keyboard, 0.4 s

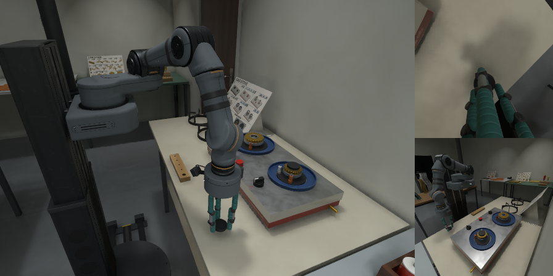R 43 546 508, 0 100 1, 19 1 -98, 43. Base. Camera 588, 0 45 89, 100 -1 0

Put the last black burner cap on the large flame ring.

> x9 B 1 107 0.0
